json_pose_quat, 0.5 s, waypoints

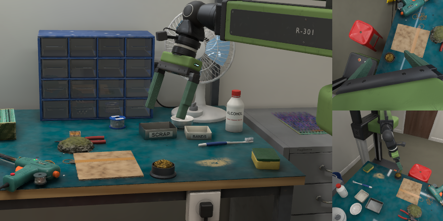R 404 -406 181, 33 19 -93, 51 -86 1, 110. Camera 672 928 541, -19 -95 -26, -98 19 3
{"arm": {"position": [0.404, -0.406, 0.181], "rotation": [0.047, -0.946, -0.261, -0.186], "gripper": 0.110}}

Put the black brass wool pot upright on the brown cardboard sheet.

{"arm": {"position": [0.403, -0.406, 0.054], "rotation": [0.049, -0.944, -0.260, -0.195]}}
